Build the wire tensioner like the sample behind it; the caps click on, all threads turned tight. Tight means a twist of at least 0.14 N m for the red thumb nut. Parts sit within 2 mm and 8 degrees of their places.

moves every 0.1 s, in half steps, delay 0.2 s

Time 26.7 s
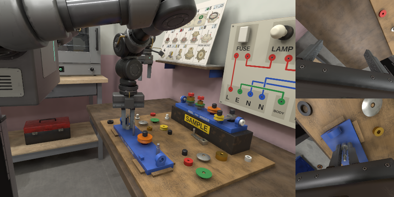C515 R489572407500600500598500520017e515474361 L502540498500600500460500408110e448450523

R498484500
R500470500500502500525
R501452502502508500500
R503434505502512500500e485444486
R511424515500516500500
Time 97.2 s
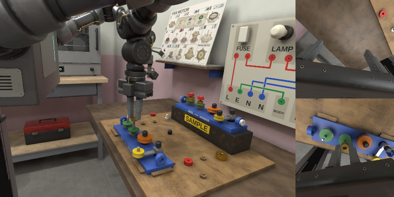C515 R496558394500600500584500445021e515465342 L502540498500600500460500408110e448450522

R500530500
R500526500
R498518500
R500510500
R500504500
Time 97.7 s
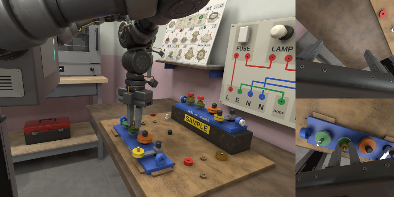C515 R496565394500600500584500445021e517471343 L502540498500600500460500408110e448450522

hold
hold
R500502500500500502510
R500500500500500502508
hold
R500496500
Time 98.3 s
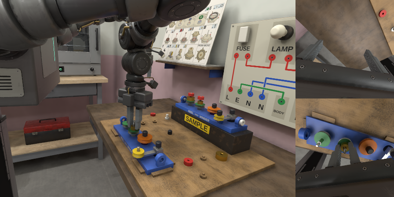C515 R496566394500600500584500445021e517472343 L502540498500600500460500408110e448450522

R500484500
R502470500
R513456505
R528450513
R552460524e489468501
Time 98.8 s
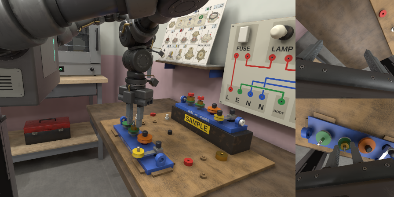C515 R496563394499600500584500445029e517469342 L502540498500600500460500408110e448450522

R574476533
R586498536
R586520536
R580538535500500498500
R571548530
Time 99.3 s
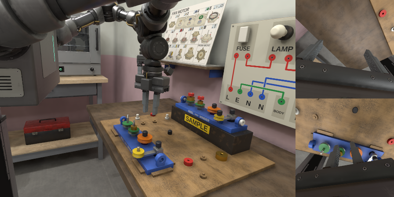C515 R511555401499600500584501445029e515464344 L502540498500600500460500408110e448450522

R554554524
R537554516
R521544507
R507530504
R502516500
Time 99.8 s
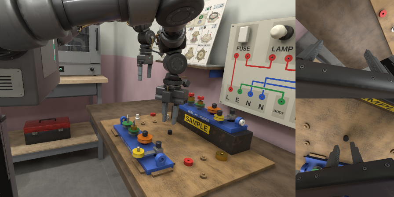C515 R527566408499600500584501445029e517474353 L502540499500600500460500408110e448450522

hold
R498500500
hold
hold
hold
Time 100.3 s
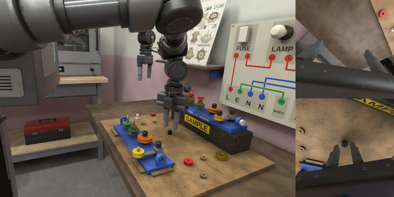C515 R529571409500600500584500445029e517477354 L502540498500600500460500408110e448450522

R500508500
R500516500
R500518500
R500516500
R500512500
R500508500500500500471
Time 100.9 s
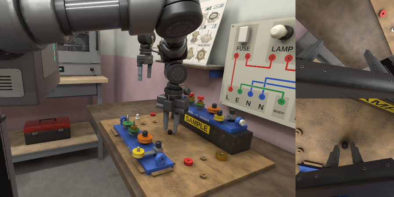C515 R529574409500600500584500445029e518479354 L502540498500600500460500408110e448450522

R500504500
R500504500
hold
hold
hold
R500500498
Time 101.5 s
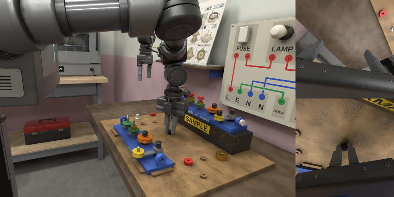C515 R529576409500600500584500445016e518480355 L502540498500600500460500408110e448450522

R499490498
R496474493e498478493
R486462476e497462472
R476456457e498462452
R464456437
R459460426
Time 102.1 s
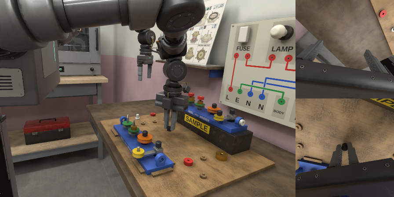C515 R527570405500600500584500445016e517476352 L502540499500600500460500408110e448450522

R455466418
R453472416
R452476413
R452480413
R450488413
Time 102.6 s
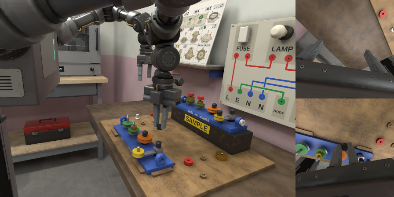C515 R516560384500600501584500445016e516468330 L502540498500600500460500408110e448450522

R451492415e475490421
R457500425
R466508438
R477514459
R487516478
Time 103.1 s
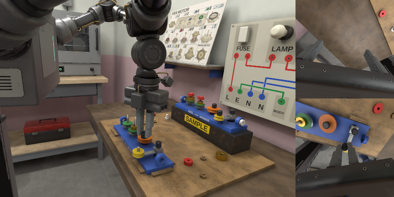C515 R504558363500600500584500445016e510466308 L502540498500600500460500408110e448450522

R494512490
hold
hold
hold
R500506500
R502512500
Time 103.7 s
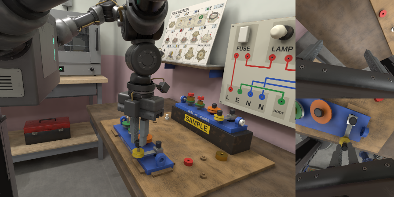C515 R501561358500600500584500445016e509469303 L502540498500600500460500408110e448450523

R501516502
R500514502
R498512500
R500510500
R500514500
